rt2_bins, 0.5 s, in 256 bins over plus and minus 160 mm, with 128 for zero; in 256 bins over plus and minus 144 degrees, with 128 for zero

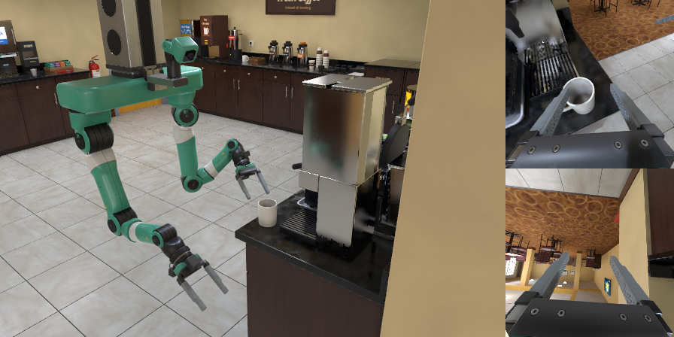R 535 -201 65, 84 0 -54, 0 100 0, 80. L 297 302 136, 76 -27 -59, -34 -94 0, 80. Base. Camera 1216 -826 862, -59 71 -39, 77 64 -1

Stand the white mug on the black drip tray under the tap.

0 128 128 128 128 128 128 0 128 128 128 128 128 128 0 129 125 128
